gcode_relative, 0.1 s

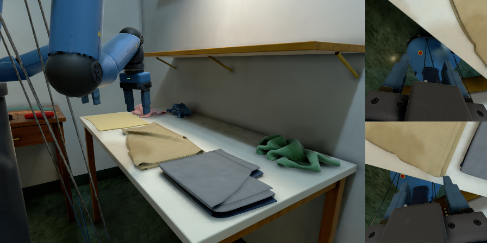R 280 -143 192, 11 1 -99, 0 -100 -1, 60. L 310 138 192, 11 0 -99, 0 -100 0, 60. Base. Camera -319 -677 350, 83 50 -25, 51 -86 0

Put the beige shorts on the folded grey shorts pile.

M100 (base) -2.1 -13.4 2.2
